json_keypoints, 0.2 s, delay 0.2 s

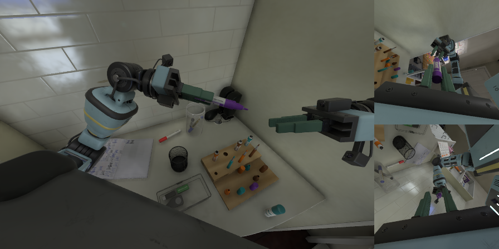R 431 -112 359, -22 94 -25, -87 -7 49, 30. L 435 59 390, 7 -99 -13, -55 -14 82, 19. Base. Head 19 48. Camera 183 25 572, 63 22 -74, 32 -95 0
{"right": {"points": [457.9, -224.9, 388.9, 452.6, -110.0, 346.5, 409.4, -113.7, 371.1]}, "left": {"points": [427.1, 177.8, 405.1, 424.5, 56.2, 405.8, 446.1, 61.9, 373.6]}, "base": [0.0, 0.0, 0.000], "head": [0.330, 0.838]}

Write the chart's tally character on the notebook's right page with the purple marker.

{"right": {"points": [468.0, -225.3, 369.1, 449.0, -115.1, 318.9, 403.1, -127.4, 334.1]}, "left": {"points": [421.6, 249.3, 423.6, 435.4, 135.4, 386.8, 443.7, 143.5, 370.5]}, "base": [-0.2, 0.1, 0.000], "head": [0.327, 0.837]}
